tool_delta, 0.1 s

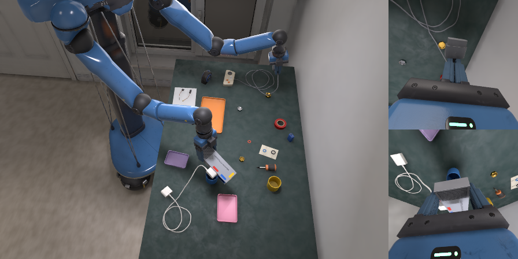R 58 1182 689, 11 98 -18, 71 5 70, 70. L 449 1183 1198, 18 98 -1, 98 -18 -1, 6. Base. Camera 2127, 0 82 57, 100 0 0

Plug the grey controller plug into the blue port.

R529538504491502473490 L455471508501502486494 B500500500
